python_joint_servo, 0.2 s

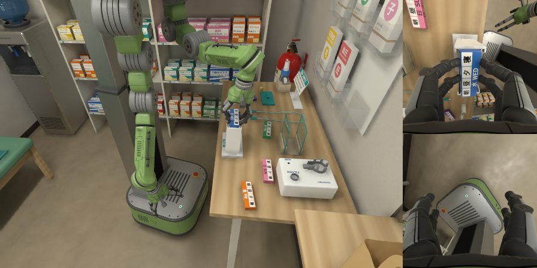R joints 74 -25 20 50 34 -65 60, 160 -272 516, 17 23 -96, -58 -76 -29, 126, tips 18 -74 147, 18 74 147, -18 74 147, -18 -74 147. L joints -35 -11 82 33 60 -140 105, 413 -62 925, -13 -3 -99, -96 -25 13, 31, tips 18 24 146, 18 -23 146, -18 -24 146, -18 23 146. Torso joints 737. Base. Camera 559 -811 1508, -27 70 -66, 94 34 -3
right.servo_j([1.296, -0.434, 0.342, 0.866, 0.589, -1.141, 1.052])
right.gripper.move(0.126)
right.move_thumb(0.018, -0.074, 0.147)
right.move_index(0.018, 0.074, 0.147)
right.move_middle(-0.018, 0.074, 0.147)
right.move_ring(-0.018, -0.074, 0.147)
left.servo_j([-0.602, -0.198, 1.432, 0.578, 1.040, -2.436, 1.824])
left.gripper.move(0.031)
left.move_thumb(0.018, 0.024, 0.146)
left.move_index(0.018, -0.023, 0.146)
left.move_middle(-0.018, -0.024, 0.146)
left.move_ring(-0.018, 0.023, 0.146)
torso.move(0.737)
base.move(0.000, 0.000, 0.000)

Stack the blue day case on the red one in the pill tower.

left.servo_j([-0.603, -0.194, 1.345, 0.618, 0.979, -2.353, 1.759])
left.gripper.move(0.016)
left.move_thumb(0.018, 0.011, 0.142)
left.move_index(0.018, -0.004, 0.139)
left.move_middle(-0.018, -0.004, 0.139)
left.move_ring(-0.018, 0.002, 0.138)
